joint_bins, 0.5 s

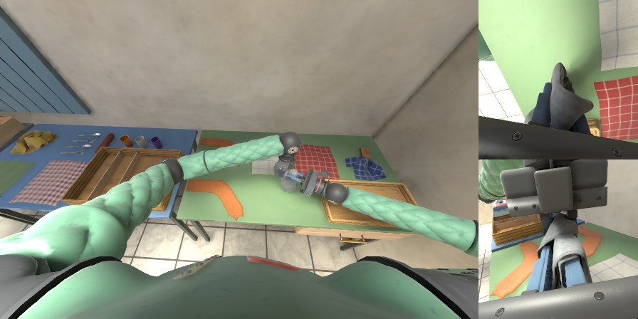R joints 9 70 -53 121 -156 -22 -165, 544 -238 1028, 51 86 -5, 86 -50 11, 16. L joints 49 9 -76 103 53 -101 144, 565 -214 1004, -3 -5 -100, 86 -51 0, 15. Torso joints 916. Base. Head 0 52. Camera 137 -7 1668, 61 0 -79, 0 -100 0

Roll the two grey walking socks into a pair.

128 128 128 128 128 128 128 37 128 132 129 130 127 129 126 23 128 128 128 128 128 128
